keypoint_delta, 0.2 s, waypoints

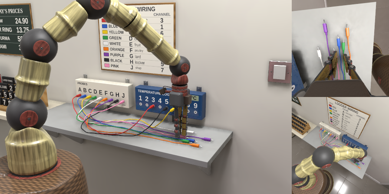R 127 512 1241, 0 100 0, -55 0 -84, 22. Base. Camera 549, -1 28 96, 100 3 0

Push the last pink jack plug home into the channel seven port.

R498490487499500500498500500 B500500500
